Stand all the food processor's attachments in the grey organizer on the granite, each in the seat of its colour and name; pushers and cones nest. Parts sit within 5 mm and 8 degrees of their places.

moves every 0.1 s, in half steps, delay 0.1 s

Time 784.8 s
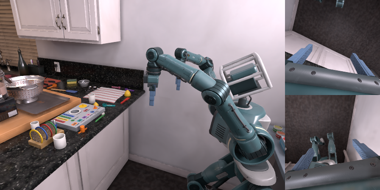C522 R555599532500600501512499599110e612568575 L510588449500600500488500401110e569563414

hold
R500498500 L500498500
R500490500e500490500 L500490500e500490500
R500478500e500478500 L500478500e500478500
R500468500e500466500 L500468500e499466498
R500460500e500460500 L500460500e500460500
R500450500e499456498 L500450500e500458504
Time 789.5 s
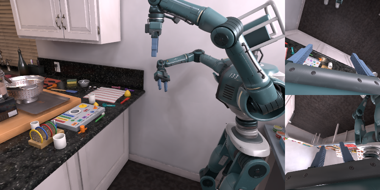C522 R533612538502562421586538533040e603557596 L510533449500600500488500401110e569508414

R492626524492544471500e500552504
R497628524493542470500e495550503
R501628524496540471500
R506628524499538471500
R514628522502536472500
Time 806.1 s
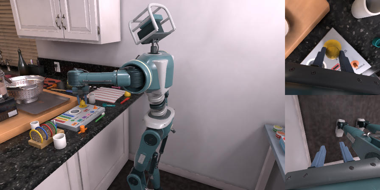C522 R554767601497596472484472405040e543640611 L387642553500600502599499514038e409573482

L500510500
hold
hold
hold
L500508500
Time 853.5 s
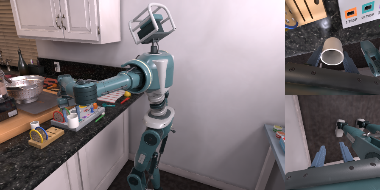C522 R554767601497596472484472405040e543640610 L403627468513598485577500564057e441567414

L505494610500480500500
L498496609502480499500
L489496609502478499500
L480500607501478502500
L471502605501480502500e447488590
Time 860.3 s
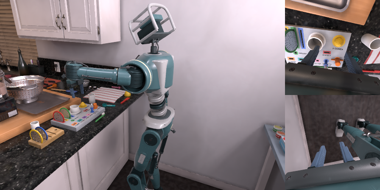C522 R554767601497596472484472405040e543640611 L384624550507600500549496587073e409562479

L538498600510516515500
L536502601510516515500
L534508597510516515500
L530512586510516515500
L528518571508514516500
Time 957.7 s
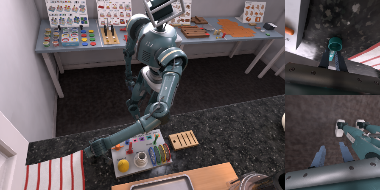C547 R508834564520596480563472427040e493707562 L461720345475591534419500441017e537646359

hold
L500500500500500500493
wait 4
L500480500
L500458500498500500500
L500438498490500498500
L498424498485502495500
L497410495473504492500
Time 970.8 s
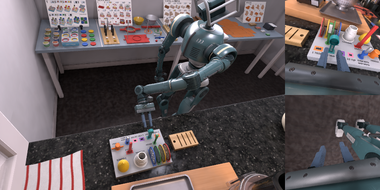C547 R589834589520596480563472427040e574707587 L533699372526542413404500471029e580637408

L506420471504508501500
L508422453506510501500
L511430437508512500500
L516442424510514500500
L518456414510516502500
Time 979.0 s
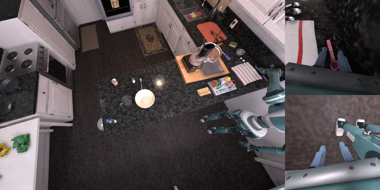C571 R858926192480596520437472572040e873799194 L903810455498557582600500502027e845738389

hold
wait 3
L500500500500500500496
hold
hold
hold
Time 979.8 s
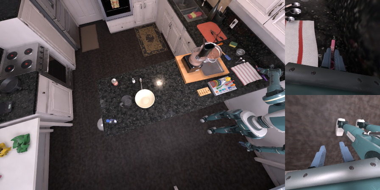C571 R858926192480596520437472572040e873799194 L903810456498557582600500502010e845738389

hold
L500484500
L500464500
L500442500499504506500
L498428498497508512500
L495414493496512520500
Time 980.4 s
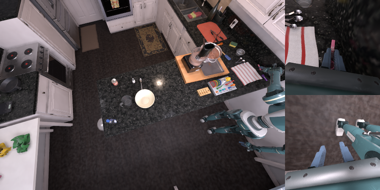C571 R858926192480596520437472572040e873799194 L903801455498558582600503500010e843734391

L493406486496516528500
L487404477494524536500
L482412471493528543500
L477424464492532547500
L476440460492532547500e468462505
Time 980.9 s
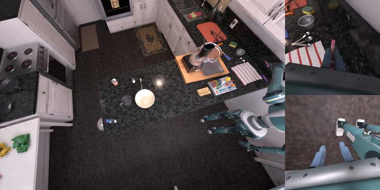C571 R858926192480596520437472572040e873799194 L900776449496562578590536476010e832716395

L474454460492534547500e465484509
L474464460490534547500e470490508
L476474458490536547500e477482503
L476478458490536547500
L476486460488536546500
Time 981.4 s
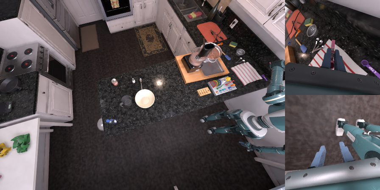C571 R858926192480596520437472572040e873799193 L894767438494566575560562450010e826712396

L477492464488536546500
L480496469488536545500
L485498474489536541500
L493500486493522525500
hold
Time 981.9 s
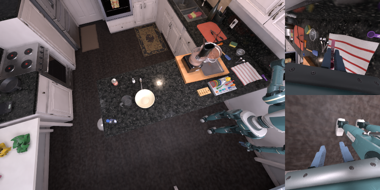C571 R858926192480596520437472572040e873799193 L889765430490571570514571431010e822708396

L500502502500500502500
L500500500
B499500500
B495501500
B488502500
B478504500
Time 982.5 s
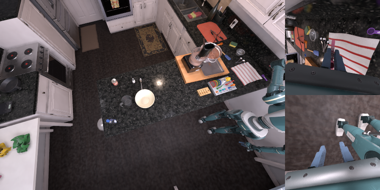C571 R857926192480596520437472572040e871799193 L888765430489571570512571430010e820708395

B469506500
B460508500
B453509500
B447510499
B441510499
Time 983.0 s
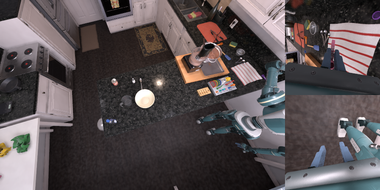C571 R841926187480596520437472572040e856799188 L871765425489571570512571430010e805708391

B436511500
B433512500
B431513500
B429514499
B430513500
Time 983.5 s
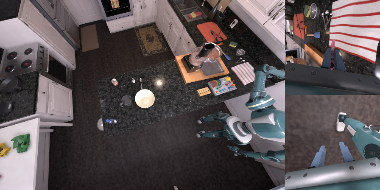C571 R808926177480596520437472572040e823799178 L839765415490571570512571430010e772708381

B431513500
B434512500
B437512499
B442511499
B448510500
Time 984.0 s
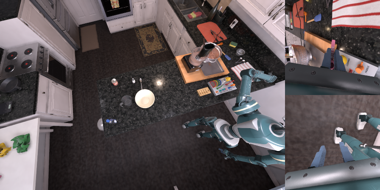C571 R773926166480596520437472572040e788799168 L804765404490571570512571430010e737708370

B455508500
B462507500
B470505500
B479504500
B489502500
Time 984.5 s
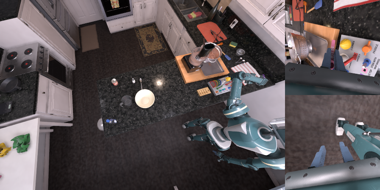C571 R750926160480596520437472572040e765799161 L781765397490571570512571430010e715708364

hold
hold
hold
hold
hold
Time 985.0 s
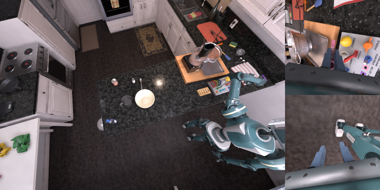C571 R748926159480596520437472572040e763799160 L779765397490571570512571430010e713708363

hold
hold
L495482493495514515500
L489466483491530531500
L484468472487538540500
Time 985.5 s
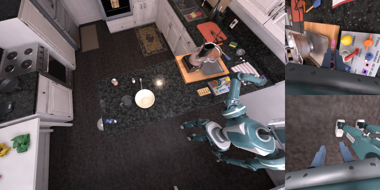C571 R748926159480596520437472572040e763799160 L778762395489572569497569428010e711706363

L479484465487540542500
L477494462484542544500
L476498460484544544500
L475504456485544542500
L473510455483544541500
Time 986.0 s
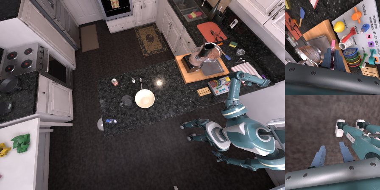C571 R748926159480596520437472572040e763799160 L772760385486576563445548431010e708703362

L473516455483544541500
L474526458483546539500e494494499
L478542460483546539500
L479560465482544537500
L485580474485536530500e510540510
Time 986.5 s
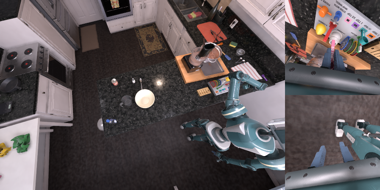C571 R748926159480596520437472572040e763799160 L767767375483580558413515454010e706702362

L489588483489526522500e512550513
L496582491493516513500e512550511
L499568496495510505500e511542506
L500552500
L500536500
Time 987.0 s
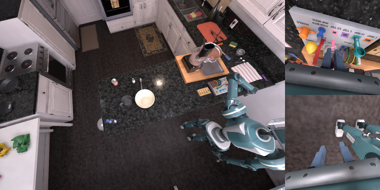C571 R748926159480596520437472572040e763799160 L765788372482582555404499470010e710715365

L500520500500500500500
hold
hold
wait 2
L503502497
L503506495
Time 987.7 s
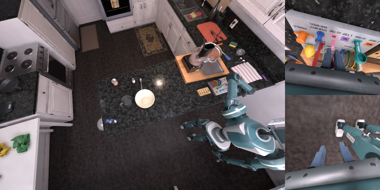C571 R748926159480596520437472572040e763799160 L765791372482582555404499470010e711716365

L503508497
L500508500
L500508500
L500508500
hold
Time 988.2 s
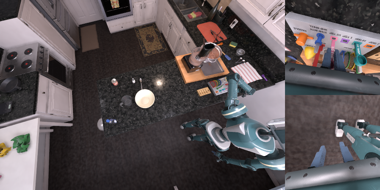C571 R748926159480596520437472572040e763799160 L765793371482581555404499470010e712716365

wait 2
L500500500
L500502500
L500504500
L500504500
L500506500
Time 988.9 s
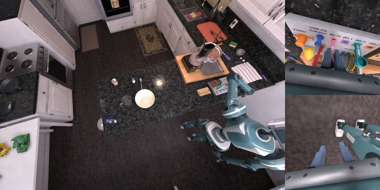C571 R748926159480596520437472572040e763799160 L765794371482581555404499470010e712717365

L500508500e500512502
L500508500e495516503
L500508500e495516503
hold
hold
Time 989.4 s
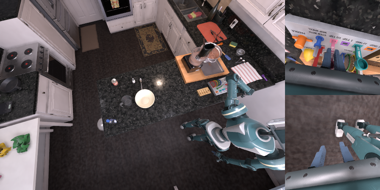C571 R748926159480596520437472572040e763799160 L765795371482581555405499470010e712720365

L500500500
hold
L500502500
L500508498
L500514498
L500518500
L500518500
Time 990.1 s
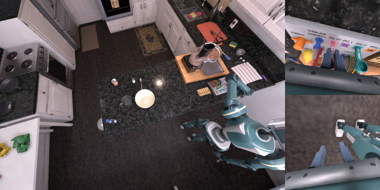C571 R748926159480596520437472572040e763799160 L765798371482581555404499470010e713721365

L500512500
L500508500
hold
hold
L500502500500500500510
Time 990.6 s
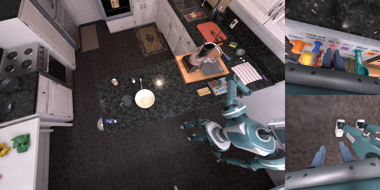C571 R748926159480596520437472572040e763799160 L765800371482581555404499470010e713722365

L500502500500500500507
hold
hold
L500498500
L501488494
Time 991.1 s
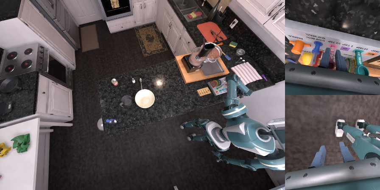C571 R748926159480596520437472572040e763799160 L765800371482581555404499470017e713722365

L503478484
L507466477
L510460473
L510458472
L508462473
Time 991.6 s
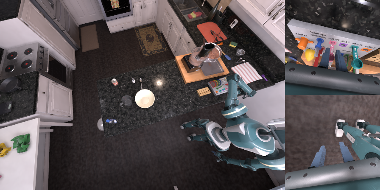C571 R748926159480596520437472572040e763799160 L767793366482581555404499470017e714719365

L505476485
L501492496500500502500
hold
hold
L505480503487498485527
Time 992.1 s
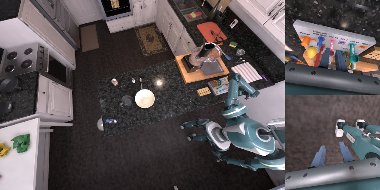C571 R748926159480596520437472572040e763799160 L768788363481581555404498470017e715717364

L512460509476494470500
L517458518467490462500
L519468525461488461500
L524476530458488460500
L525480534458488460500
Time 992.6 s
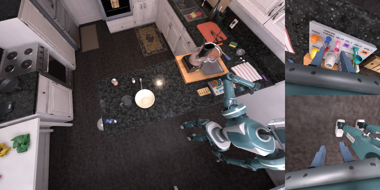C571 R748926159480596520437472572040e763799160 L772780367504595531409516462044e699717366

L525484536457488462500
L525484536454486466500
L524486538454486467500
L524488538451488469500
L523490538451488471500e498508500
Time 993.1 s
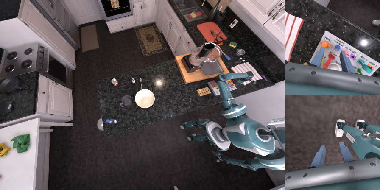C571 R748926159480596520437472572040e763799160 L778776377533594494422524443044e687722366

L523490536449490472500e510508502
L521488533448490474500
L518490531446492476500
L516490522445494480500
L513490515449494481500
